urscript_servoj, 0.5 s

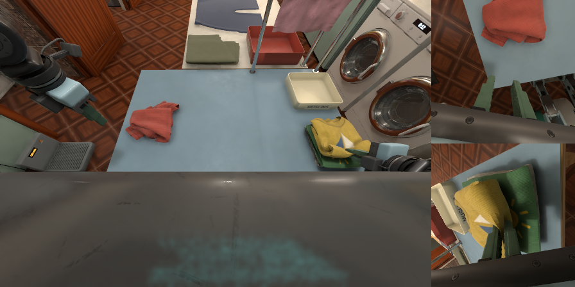R joints 104 110 -112 137 35 -36 143, 353 -452 874, 63 1 -77, -77 0 -63, 7. L joints 133 70 -103 124 98 -90 28, 403 325 1002, 1 0 -100, -43 -90 0, 28. Torso joints 429. Base. Head 0 63. Camera 165 0 1318, 45 0 -89, 0 -100 0
servoj([1.8236, 1.9174, -1.9566, 2.3958, 0.6143, -0.6331, 2.4961]) # right
rq_move(239) # right
servoj([2.3234, 1.2180, -1.7929, 2.1642, 1.7038, -1.5729, 0.4896]) # left
rq_move(190) # left
set_torso([0.429])
set_base([0.000, 0.000, 0.0000])
set_head([-0.0007, 1.1006])

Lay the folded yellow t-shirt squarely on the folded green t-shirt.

servoj([1.8271, 1.9137, -1.9954, 2.3899, 0.5636, -0.6179, 2.5273]) # right
rq_move(246) # right
set_base([0.000, 0.000, 0.0001])
